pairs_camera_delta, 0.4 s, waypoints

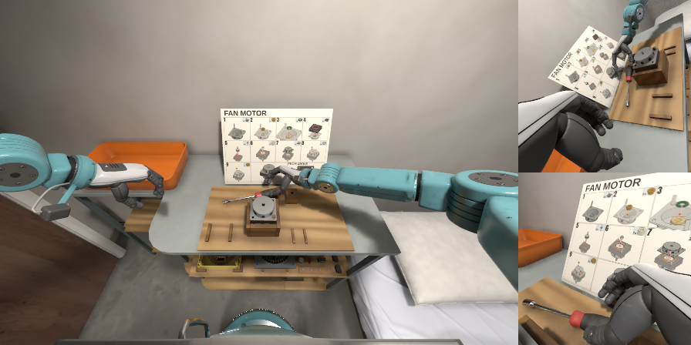R 43 54 647, -65 60 46, -20 -72 67, 47, tips 15 16 124, 24 78 126, 6 78 125. L -287 67 447, 1 69 73, -64 56 -52, 31, tips 15 -24 124, 24 -70 125, 6 -70 125. Base. Head 0 47. Camera 576, 0 -68 -73

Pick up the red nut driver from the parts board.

R: position x=+1 y=+24 z=+27 rotation rx=+0.0 ry=-0.3 rz=+0.4 grip=-1 thumb thumb_x=+0 thumb_y=-1 thumb_z=+0 index index_x=+0 index_y=+0 index_z=+0 middle middle_x=+0 middle_y=+0 middle_z=+0 | L: grip=-1 thumb thumb_x=-1 thumb_y=+0 thumb_z=+0 index index_x=+0 index_y=+0 index_z=+0 middle middle_x=+0 middle_y=+0 middle_z=+0 | base forward=+0 left=+0 turn_left=+0.0 | head pan=+0.1 tilt=+0.1
